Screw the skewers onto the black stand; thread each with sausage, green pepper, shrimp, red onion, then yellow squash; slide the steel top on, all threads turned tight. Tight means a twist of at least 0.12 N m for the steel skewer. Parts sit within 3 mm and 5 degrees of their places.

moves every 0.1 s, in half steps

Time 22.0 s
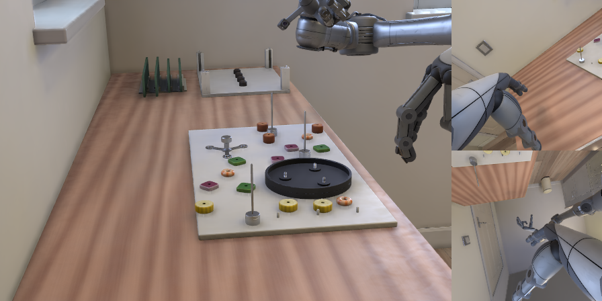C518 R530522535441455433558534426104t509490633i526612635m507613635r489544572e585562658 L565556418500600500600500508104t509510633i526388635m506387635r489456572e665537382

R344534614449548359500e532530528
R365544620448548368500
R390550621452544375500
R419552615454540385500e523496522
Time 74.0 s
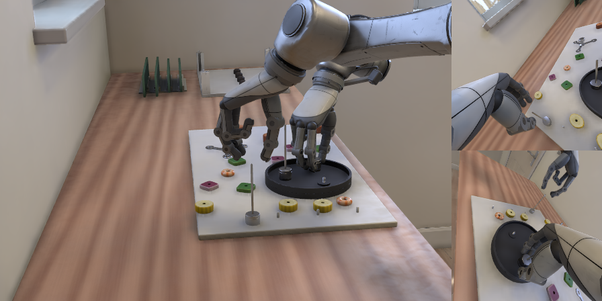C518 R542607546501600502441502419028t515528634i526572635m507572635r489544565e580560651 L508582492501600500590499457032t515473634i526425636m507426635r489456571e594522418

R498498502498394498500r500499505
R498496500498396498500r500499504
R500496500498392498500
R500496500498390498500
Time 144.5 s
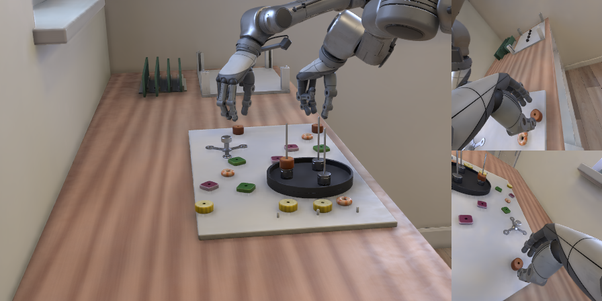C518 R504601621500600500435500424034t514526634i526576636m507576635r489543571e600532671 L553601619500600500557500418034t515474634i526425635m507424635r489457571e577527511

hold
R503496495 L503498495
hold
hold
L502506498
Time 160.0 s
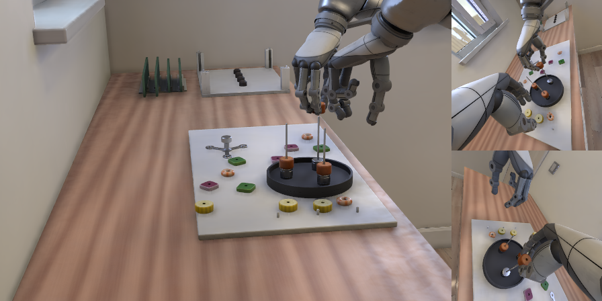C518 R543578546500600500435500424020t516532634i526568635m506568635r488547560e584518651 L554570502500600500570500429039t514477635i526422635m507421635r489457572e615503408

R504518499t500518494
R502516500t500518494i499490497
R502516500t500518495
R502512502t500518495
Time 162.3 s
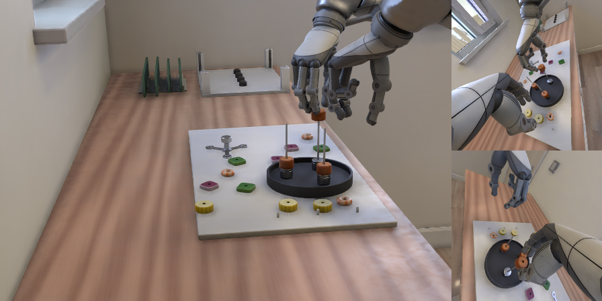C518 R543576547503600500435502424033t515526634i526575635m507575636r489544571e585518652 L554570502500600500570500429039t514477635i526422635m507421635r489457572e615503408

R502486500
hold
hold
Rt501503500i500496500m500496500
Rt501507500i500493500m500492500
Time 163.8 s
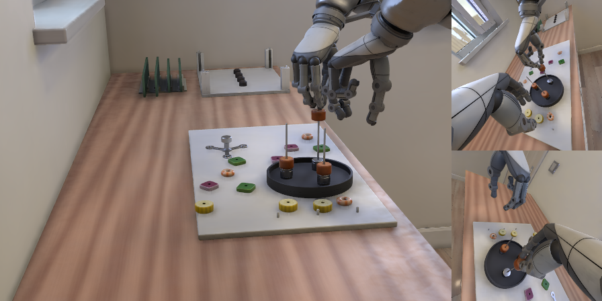C518 R543576547503600500435502424003t517541634i525560635m507560635r489543570e585517651 L554570502500600500570500429039t514477635i526422635m507421635r489457572e615503408

R502532500t500499501i501501500
R502544500m500502501r500500502e489522498
R502554502500500498500
R502556502i501503502
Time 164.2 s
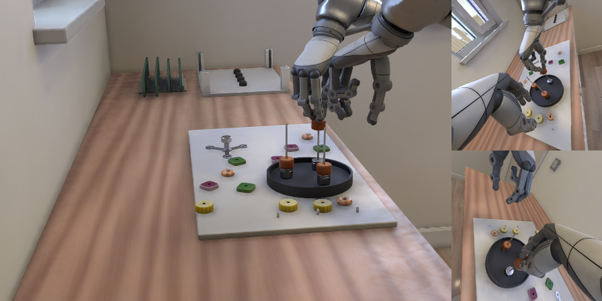C518 R543583547503600499435502424002t517541634i525559634m507559634r489543571e583521651 L554570502500600500570500429039t514477635i526422635m507421635r489457572e615503408

R502556502m500503502
R502556500t500498501i501504502
R502554500m500503502
R502548502i500504501
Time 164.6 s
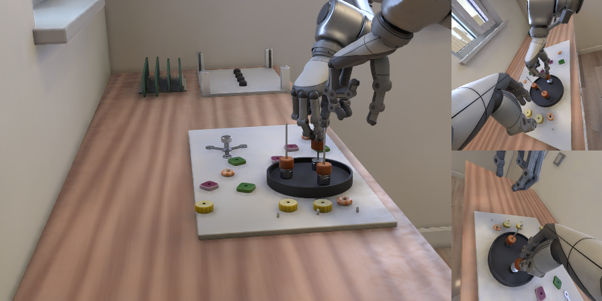C518 R543593546504600499435502424003t517541634i526560636m507560635r489543571e581528651 L554570502500600500570500429039t514477635i526422635m507421635r489457572e615503408

R502536502i500504501m500504502
Rt500498500
Rt499497500
hold
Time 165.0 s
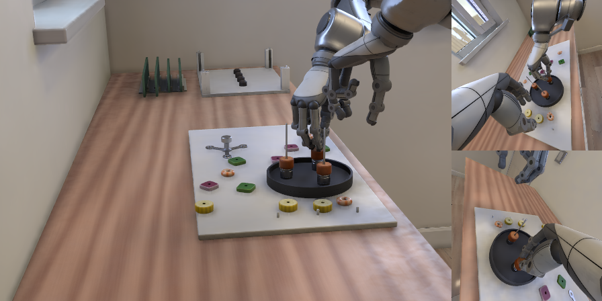C518 R543597547504600499435502424004t517541634i525562636m507561636r489543571e581531651 L554570502500600500570500429039t514477635i526422635m507421635r489457572e615503408

Ri501502500
R502508502t499497501
R502510502t500499501
R504512501i500501500
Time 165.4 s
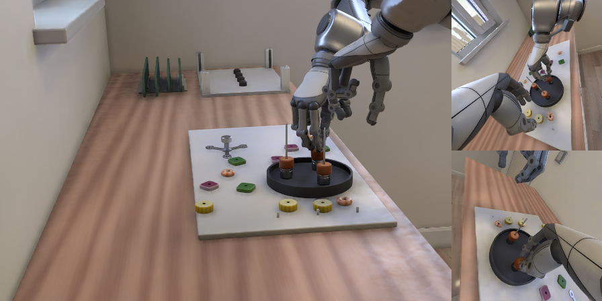C518 R543597547504600499435502424006t517540634i526562636m507562636r489543571e581531652 L554570502500600500570500429039t514477635i526422635m507421635r489457572e615503408

R504516499m500501500
R504516499
R502514502i500501500
Ri500501501
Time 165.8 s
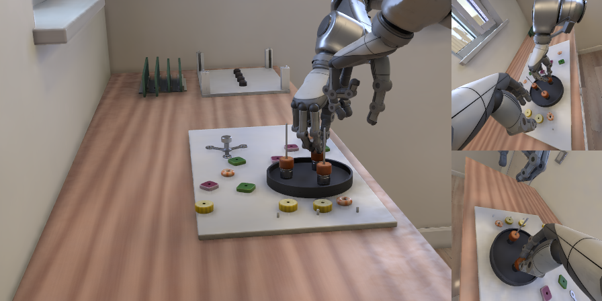C518 R543598546503600499435501424006t517539635i526562635m506561635r489543571e580532652 L554570502500600500570500429039t514477635i526422635m507421635r489457572e615503408

hold
Rt500501500i500500501m501502502
Rt500501499
R503510504t500499499i500504501m501504502
R503506504t500497499i500507501m500508502
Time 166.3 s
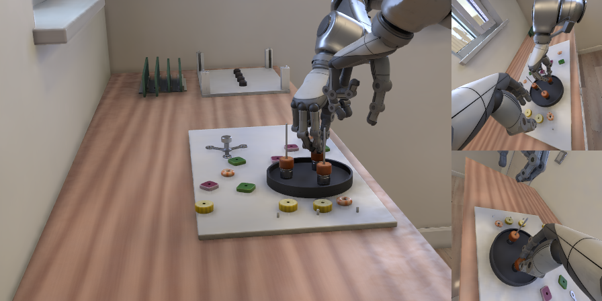C518 R543598546503600499435501424006t517539635i525561636m507561635r489543571e580532652 L554570502500600500570500429039t514477635i526422635m507421635r489457572e615503408

R502498502t500499499i500505500m500506502
R502492502t499496500i501508500m500509502
R502484500t499494500i500508500m500512501
R502472500t498491501i500508500m500512500e504472497
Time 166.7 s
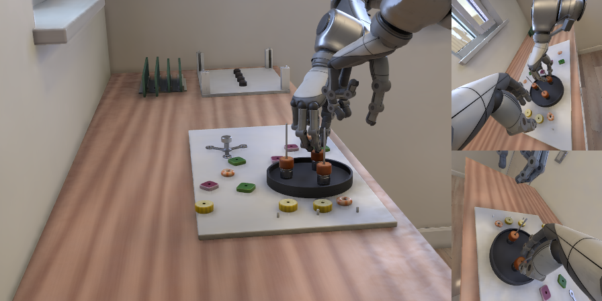C518 R543597547504600499435502424019t516535634i526569636m507570637r489543571e581531652 L553570502500600500570500429039t514477635i526422635m507421635r489457572e615503408

R500454502t498490500i500508500m500508499e508460500 L503498505
R494428509500496500500t499491500i500507500m500504499 L502498520500504500500
R484412522500492502500 L501498543500506500500
R470410541500484502500i500502500 L500500571500510500500
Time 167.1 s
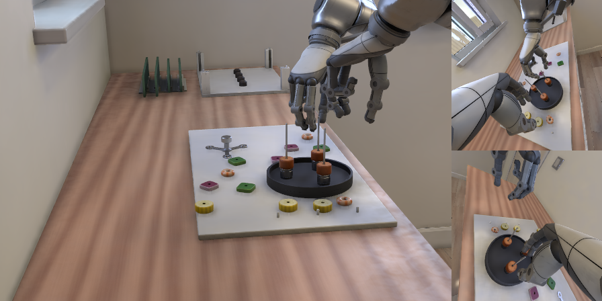C518 R542583549503600500437502422038t514524634i526578636m507578636r489543571e584520653 L553570507500600500569500427039t514477635i526422635m507421635r489457572e612503411

R455420558500476502500 L499502594500514502500e436494564
R445440570500468502500 L497510607500518502500e430496576
R438460578500464502500 L498518609500518500500
R436480578500464502500 L498526609500518500500
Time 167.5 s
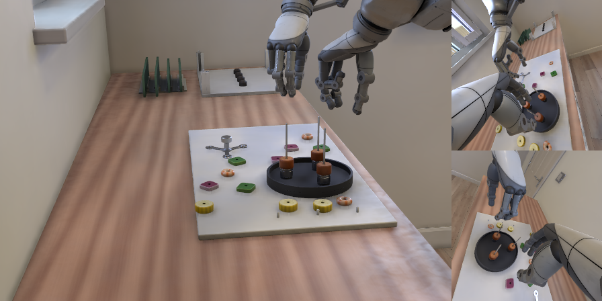C518 R530570563502600500455501411039t514523634i526578636m507578635r489543571e590516657 L553572528500600499560499420039t514477635i526422635m507421635r489457572e598502426

R443494573500466502500 L499532606502516502500
R458500554500474502500 L499540602502516502500e436530585
R474500534500484502500 L500544600502516502500e442530587
R491498514500492502500 L500548598502516502500
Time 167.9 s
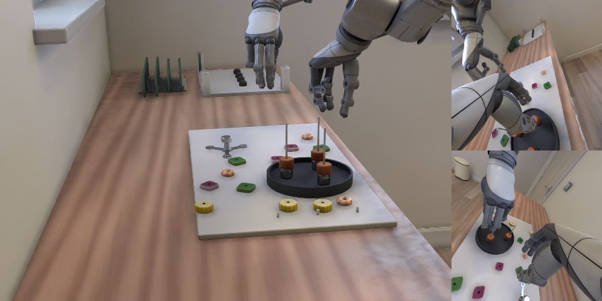C518 R520570575501600499473499404039t514523634i526578636m507578635r489543571e590520658 L552580550500600499550499413039t514477635i526422635m507421635r489457572e585506444

L499552594502516502500
L499554594502516500500
L499554592500514502500
L498556588500514502500
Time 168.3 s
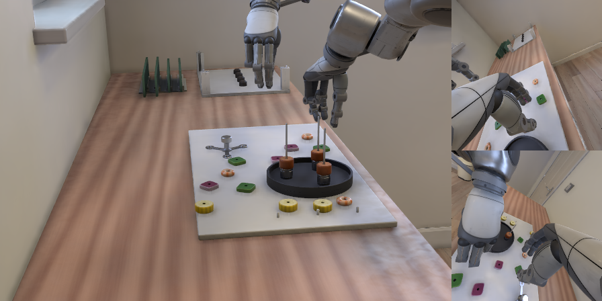C518 R520570575500600499474500403039t514523634i526578636m507578635r489543571e589520658 L551592570500600499540499408039t514477635i526422635m507421635r489457572e576516463

L500552578502512502500e479544576
L500538557502510502500
L501522535502506502500
L501510514
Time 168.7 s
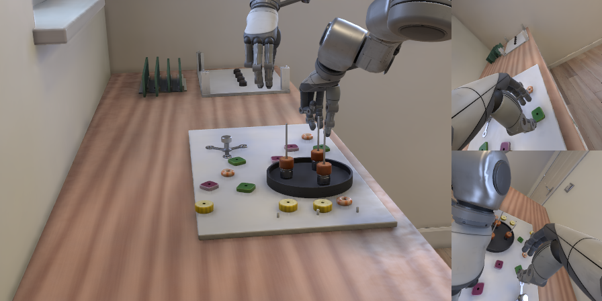C518 R520570575500600499474500403039t514523634i526578636m507578635r489543571e589520658 L551600584500600499533499405039t514477635i526422635m507421635r489457572e573522476

hold
hold
hold
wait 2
L501498496
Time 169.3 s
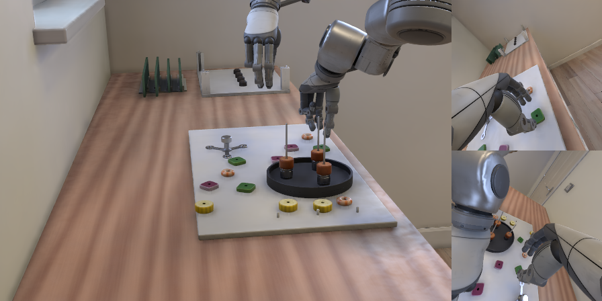C518 R520570575500600499474500403039t514523634i526578636m507578635r489543571e589520658 L550601584500600500533500405039t514477635i526422635m507421635r489457572e572523477

hold
hold
hold
L504506497
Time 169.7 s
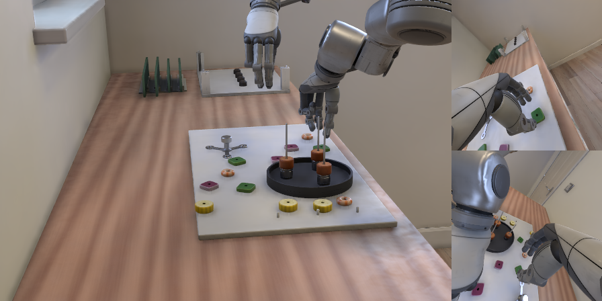C518 R520570575500600499474500403039t514523634i526578636m507578635r489543571e589520658 L550601584500600500533500405039t514477635i526422635m507421635r489457572e572523476

L504518497500498500500
L504532499
L504540499500498500500
L504536497
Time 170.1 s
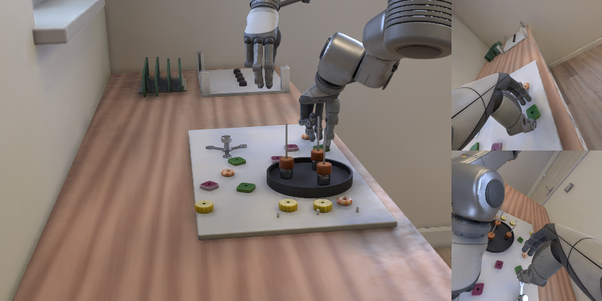C518 R520570575500600499474500403039t514523634i526578636m507578635r489543571e589520658 L551608584500600500534500406039t514477635i526422635m507421635r489457572e571528477

L502524498t501496500i500502500m500501500
L502512500t501493500i500505500m500505500
Li500505500
Lt501494500i500505500m500505500
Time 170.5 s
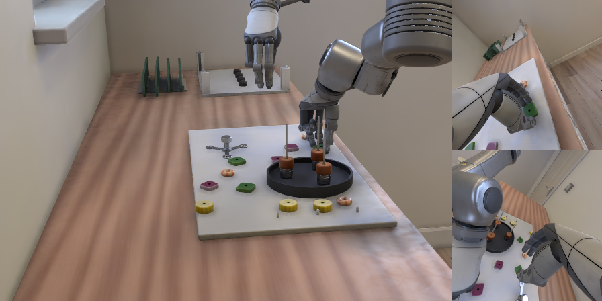C518 R520570575500600499474500403039t514523634i526578636m507578635r489543571e589520658 L550610584500600500534500406030t515472635i526426636m507425635r489457572e571531477

Lt501494500i500505500m500505500
Lt500499499i500501500m500502500
Lt501494498i500502499r500500499
Lr500500497
Li499503499m500501499
Lt501494499m500502499r500500497
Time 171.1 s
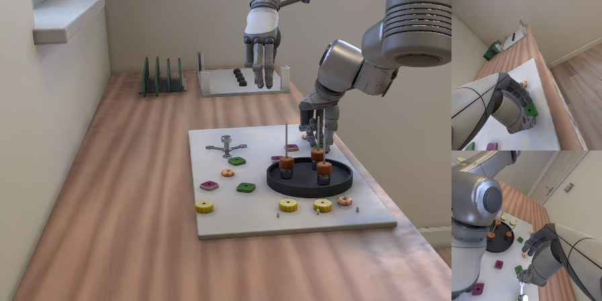C518 R520570575500600499474500403039t514523634i526578636m507578635r489543571e589520658 L550610584500600500534500406028t515471634i526427635m507427635r489456569e571531477

Lr500500497
L504496497
L504484497
L501464494r500499499
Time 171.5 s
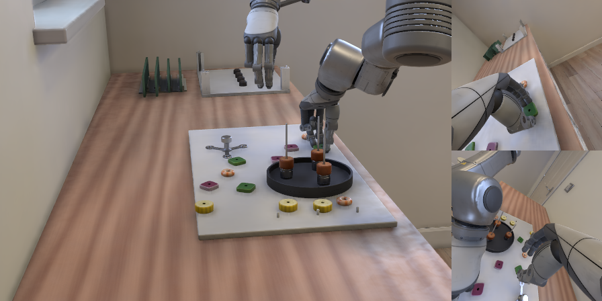C518 R520570575500600499474500403039t514523634i526578636m507578635r489543571e589520658 L551609584500600500534500406028t515471634i525427635m507427635r489456566e571530476

L500440480500498500500e511448483
L498420462500494500500e516434468
R499500496500506500500 L496414442500492500500e521432451
R493504493502512500500 L493416428500492500500e524438440
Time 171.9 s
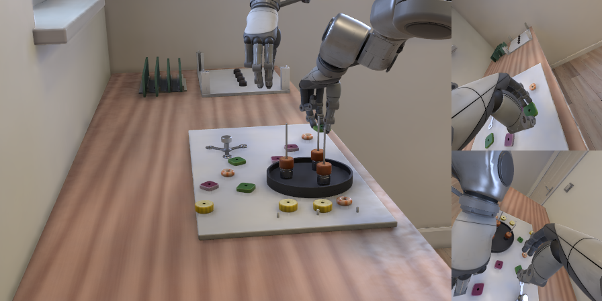C518 R519570575500600499472499404039t514523634i526578636m507578635r489543571e589520658 L550595577500600500537500407028t515471634i525427635m507427635r489456566e574518469

R485518489502520500500 L492424420500490500500e529446431
R477534486500530502500 L491430414500488500500e532454426
R474544485500536502500 L491440406498488500500e537458423
R474548485500536502500 L490448402498488498500e539464423
